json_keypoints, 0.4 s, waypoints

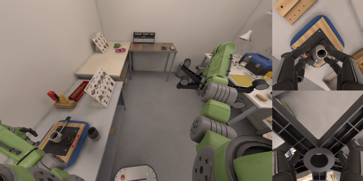R 583 -550 1091, 0 0 -100, 86 -51 0, 118, tips 17 -64 145, 18 70 144, -18 46 146, -18 -40 146. L 339 590 951, 7 7 -100, 78 61 10, 38, tips 19 27 146, 18 -27 146, -18 -27 146, -18 27 146. Base. Camera 116 -10 1550, 70 -7 -71, -10 -100 0
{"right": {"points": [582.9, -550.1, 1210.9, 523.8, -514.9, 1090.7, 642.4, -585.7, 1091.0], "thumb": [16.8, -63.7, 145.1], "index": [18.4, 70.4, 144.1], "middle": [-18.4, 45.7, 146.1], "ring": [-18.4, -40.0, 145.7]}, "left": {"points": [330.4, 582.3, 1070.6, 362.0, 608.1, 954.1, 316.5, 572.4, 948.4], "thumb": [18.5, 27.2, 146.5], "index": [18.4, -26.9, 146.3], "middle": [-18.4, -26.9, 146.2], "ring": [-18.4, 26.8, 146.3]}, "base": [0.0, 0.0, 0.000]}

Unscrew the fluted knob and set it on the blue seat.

{"right": {"points": [583.2, -548.4, 1215.4, 529.9, -518.5, 1095.2, 635.6, -581.7, 1095.7], "thumb": [18.8, -8.9, 140.1], "index": [11.4, -1.6, 137.6], "middle": [-22.4, -29.3, 106.1], "ring": [-21.4, 28.9, 108.2]}, "left": {"points": [387.8, 488.1, 1017.7, 415.3, 497.8, 897.7, 359.9, 477.9, 897.8], "thumb": [18.5, 27.4, 145.9], "index": [18.4, -27.2, 146.3], "middle": [-18.4, -27.5, 146.1], "ring": [-18.4, 27.4, 146.2]}, "base": [0.2, -0.1, 0.000]}
